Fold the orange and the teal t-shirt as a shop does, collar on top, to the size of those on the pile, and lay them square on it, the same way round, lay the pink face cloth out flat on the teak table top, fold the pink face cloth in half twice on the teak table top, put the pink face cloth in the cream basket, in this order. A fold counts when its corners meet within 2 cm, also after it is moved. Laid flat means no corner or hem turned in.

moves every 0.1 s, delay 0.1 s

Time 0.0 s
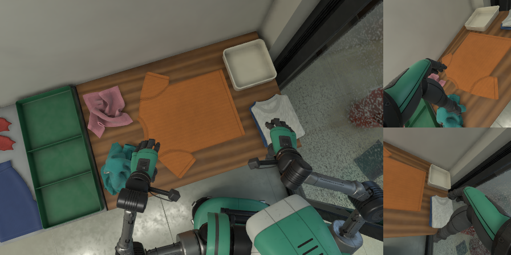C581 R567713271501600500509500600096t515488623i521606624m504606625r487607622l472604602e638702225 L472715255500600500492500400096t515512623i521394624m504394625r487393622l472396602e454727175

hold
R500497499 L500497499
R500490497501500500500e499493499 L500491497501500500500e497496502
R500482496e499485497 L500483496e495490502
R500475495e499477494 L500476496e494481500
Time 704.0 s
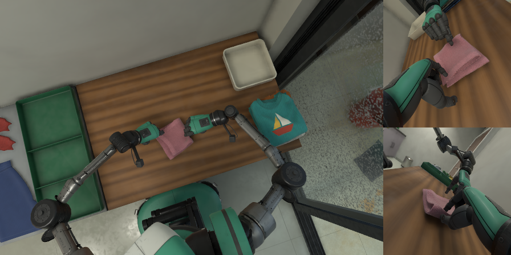C581 R498781288446583484421444475001t517533624i516554625m507545563r490543556l478542551e589734241 L461783285499600499416499446037t515489624i515418625m507457574r490460566l478461559e384729212

L500494500
L500492500
L500492500
L501495501501500498500
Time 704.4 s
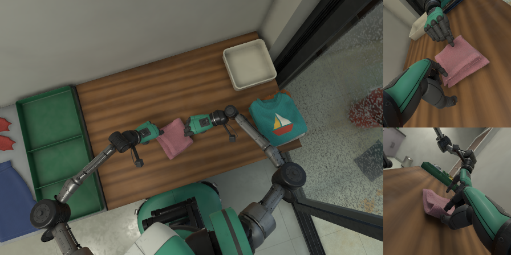C581 R498781288446583484421444475001t517533624i516554625m507545563r490543556l478542551e589734241 L461780285499600499416499446036t515489624i515418625m507457574r490460566l478461559e384728212

L502498502503500496500
L504501504504500494500
L507501506504500494500
L508502507503500495500
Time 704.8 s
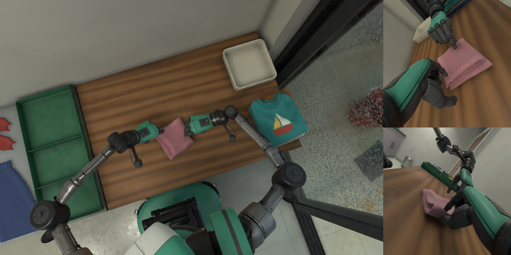C581 R498781288447583484421444475001t517533624i516554625m507545563r490543556l478542551e589734241 L463780286505600503416505446036t515489624i515418625m507457574r490460566l478461559e383729211

L508502506502500496500
L505502504
hold
hold
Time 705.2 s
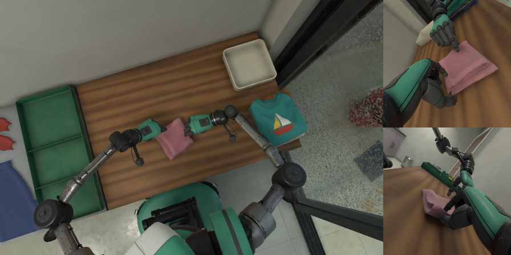C581 R498781288447583484421444475001t517533624i516554625m507545563r490543556l478542551e589734241 L466781288509599505416510447036t515489624i515418625m507457574r490460566l478461559e385732211

hold
L501499500t500495500i500505500
L502499500501500499500
L503500499i500505500
L504500499501500499500t500496500i500504500
L504500499t500496500
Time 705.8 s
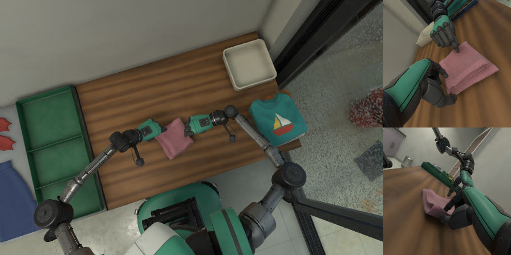C581 R498781288447583484421444475001t517533624i516554625m507545563r490543556l478542551e589734241 L466781288510599506416512447030t515485624i515423625m507457574r490460566l478461559e385732211

L505500500501500499500t500498500i500503500e500498501
L504500500t500493499i501507499m500500499r500500498l501499499
L503499500t500499500i500501500m500500501r500501500l501500500
L502499499500500499500i500498500r500500501
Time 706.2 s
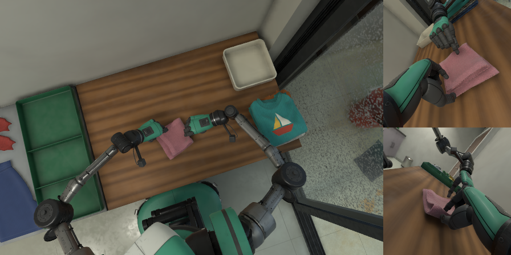C581 R498781288446583484421444475001t517533624i516554625m507545563r490543556l478542551e589734241 L468781288511599507416513447023t515481624i515428625m507457574r490460565l479461559e385732211

Lr500500501l500500501
hold
hold
L500502500
L500503500501500499500
